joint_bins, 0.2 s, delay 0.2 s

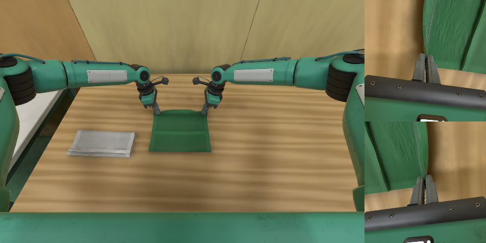R joints 91 26 -117 78 112 -57 -46, 654 -108 844, -9 25 -96, 100 -2 -10, 4. L joints 89 27 -115 77 111 -59 -47, 655 121 844, -10 -25 -96, -99 0 10, 4. Torso joints 652. Base. Head 0 52. Camera 133 0 1436, 61 0 -79, 0 -100 0

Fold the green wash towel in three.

141 134 115 158 97 149 159 9 139 136 118 159 94 147 161 14 129 128 128 128 128 128
